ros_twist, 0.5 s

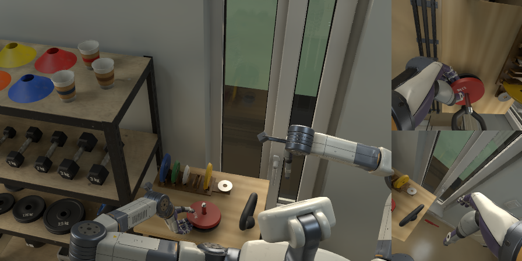R 449 51 390, 0 0 -100, 100 0 0, 96, tips 15 -12 123, 21 106 124, 4 106 125, -13 107 122, -28 104 102. L 403 380 73, 63 -65 -44, 30 -32 90, 32, tips 15 -25 124, 21 -73 125, 4 -72 125, -12 -72 122, -28 -71 109. Base. Camera -564 80 1408, 72 20 -67, 24 -97 -3

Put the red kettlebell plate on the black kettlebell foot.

right_twist: {linear: {x: 0.000, y: 0.000, z: 0.000}, angular: {x: 0.00, y: 0.00, z: 0.00}}
right_gripper: {position: 0.096}
right_thumb: {thumb_x: 0.000, thumb_y: 0.000, thumb_z: 0.000}
right_index: {index_x: 0.000, index_y: 0.000, index_z: 0.000}
right_middle: {middle_x: 0.000, middle_y: 0.000, middle_z: 0.000}
right_ring: {ring_x: 0.000, ring_y: 0.000, ring_z: 0.000}
right_little: {little_x: 0.000, little_y: 0.000, little_z: 0.000}
left_twist: {linear: {x: -0.030, y: 0.030, z: -0.002}, angular: {x: 0.00, y: 0.00, z: 0.00}}
left_gripper: {position: 0.000}
left_thumb: {thumb_x: 0.004, thumb_y: -0.048, thumb_z: -0.014}
left_index: {index_x: 0.000, index_y: 0.017, index_z: -0.002}
left_middle: {middle_x: 0.000, middle_y: 0.008, middle_z: -0.004}
left_ring: {ring_x: 0.000, ring_y: 0.000, ring_z: 0.001}
left_little: {little_x: 0.001, little_y: 0.002, little_z: 0.000}
cmd_vel: {linear: {x: 0.000, y: 0.000}, angular: {z: 0.000}}
